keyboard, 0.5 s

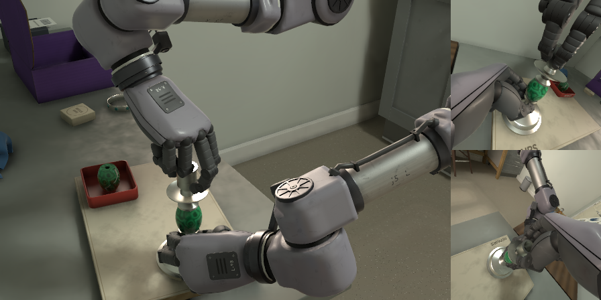R -52 396 585, 0 100 0, 79 0 -61, 31, tips 15 24 124, 23 70 125, 5 70 125, -11 40 66, -27 37 59. L -53 503 579, -32 50 80, 93 3 36, 16, tips 15 -30 124, 21 -58 125, 5 -64 126, -12 -43 56, -28 -40 51. Base. Camera 562, 0 52 85, 100 0 0

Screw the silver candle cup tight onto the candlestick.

R> q16 x11 thumb 1 6 -1 index 0 -4 0 middle 0 -2 0 L> x15
